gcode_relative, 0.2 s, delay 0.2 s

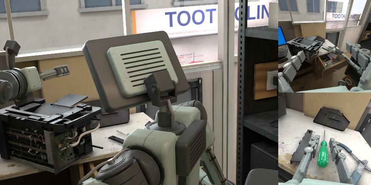R 474 -628 771, 89 -45 -10, -45 -89 0, 31. L 368 68 1216, 28 -95 -13, -92 -30 26, 116. Camera -230 761 1399, 42 -87 -26, -91 -42 -6

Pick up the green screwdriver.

T1 G91 G1 X0.0 Y0.1 Z-6.5 A0.0 B0.0 C-0.3 S31.3
T2 G91 G1 X0.0 Y0.1 Z0.0
